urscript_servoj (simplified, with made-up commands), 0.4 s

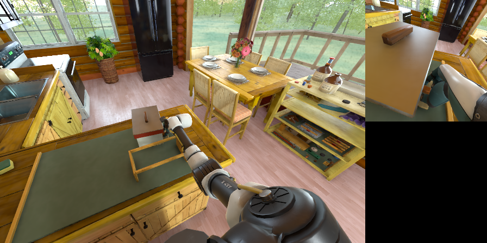R joints 34 17 63 26 -55 18, 643 -337 877, 17 38 -91, 93 -36 2, 12, tips 15 27 124, 16 66 126, 7 43 69, -10 41 61, -22 40 54. Torso joints 406. Base. Head -36 40. Camera 65 -55 1518, 61 -45 -65, -59 -81 0
servoj([0.5938, 0.2910, 1.1011, 0.4603, -0.9520, 0.3210])
rq_move(222)
set_thumb([0.015, 0.027, 0.124])
set_index([0.016, 0.066, 0.126])
set_middle([0.007, 0.043, 0.069])
set_ring([-0.010, 0.041, 0.061])
set_little([-0.022, 0.040, 0.054])
set_torso([0.406])
set_base([0.000, 0.000, 0.0000])
set_head([-0.6313, 0.6993])

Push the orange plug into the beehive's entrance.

servoj([0.5831, 0.3483, 1.1843, 0.5042, -1.0256, 0.3392])
rq_move(221)
set_middle([0.007, 0.043, 0.074])
set_ring([-0.010, 0.041, 0.064])
set_little([-0.022, 0.040, 0.058])
set_base([0.000, 0.000, 0.0006])
set_head([-0.6296, 0.6993])
